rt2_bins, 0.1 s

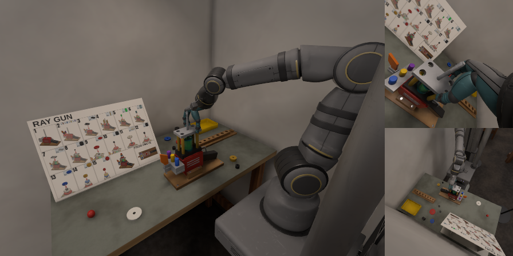R 415 83 207, 0 3 -100, 100 -1 0, 47, tips 13 8 104, 20 68 105, 5 68 105. Base. Camera -79 437 507, 73 -52 -45, -59 -80 -3

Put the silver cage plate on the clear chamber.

0 128 128 128 128 128 128 153 128 128 128 128 128 128 128 128 128 128 128 128
